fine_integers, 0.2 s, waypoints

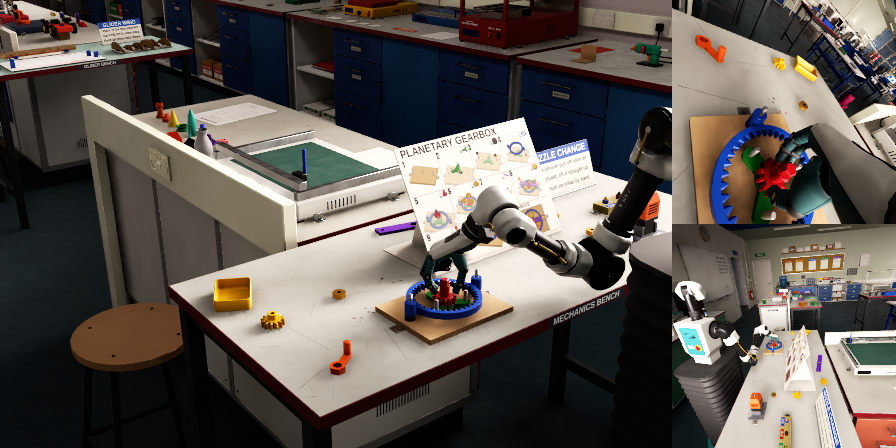R 457 -342 60, 0 -1 -100, 80 -60 0, 31, tips 15 24 124, 24 69 125, 6 70 125, -10 41 64, -22 40 57. Base. Camera 1330 1030 885, -38 -84 -38, -91 42 -3
45737,-34192,5969,28090,13948,-128,3091,1499,2376,12399,2424,6940,12500,627,6993,12494,-977,4133,6372,-2180,3957,5743,0,0,0

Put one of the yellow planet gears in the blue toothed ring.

45741,-34188,5968,28091,13948,-128,3084,1522,2436,12406,2419,6928,12497,628,6953,12500,-975,4114,6499,-2080,3957,5943,3,-3,-2
